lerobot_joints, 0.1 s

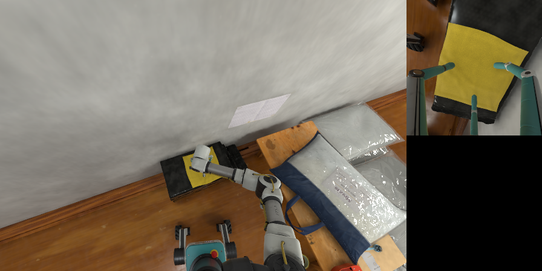R joints 62 21 -82 84 49 -78 63, 602 -35 397, 0 0 -100, 100 5 0, 109, tips 0 -61 199, 53 31 199, -53 30 199. Torso joints 155. Base. Head -6 66. Camera 279 -11 1642, 40 -4 -91, -10 -99 0
{"j1.pos": 61.8, "j2.pos": 20.5, "j3.pos": -82.2, "j4.pos": 84.2, "j5.pos": 49.3, "j6.pos": -78.0, "j7.pos": 62.5, "grip.pos": 63, "thumb_x.pos": 0.0, "thumb_y.pos": -61.3, "thumb_z.pos": 199.2, "index_x.pos": 52.9, "index_y.pos": 30.8, "index_z.pos": 199.4, "middle_x.pos": -52.7, "middle_y.pos": 30.4, "middle_z.pos": 199.4, "t1.pos": 155.2, "forward.pos": 0.0, "left.pos": 0.0, "turn_left.pos": 0.0, "pan.pos": -5.8, "tilt.pos": 65.8}

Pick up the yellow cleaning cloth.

{"j1.pos": 61.8, "j2.pos": 20.6, "j3.pos": -82.2, "j4.pos": 84.2, "j5.pos": 49.3, "j6.pos": -78.0, "j7.pos": 62.5, "grip.pos": 63, "thumb_x.pos": 0.0, "thumb_y.pos": -61.5, "thumb_z.pos": 199.2, "index_x.pos": 53.1, "index_y.pos": 31.0, "index_z.pos": 199.4, "middle_x.pos": -52.8, "middle_y.pos": 31.1, "middle_z.pos": 199.3, "t1.pos": 155.2, "forward.pos": 0.0, "left.pos": 0.0, "turn_left.pos": 0.0, "pan.pos": -5.8, "tilt.pos": 65.8}
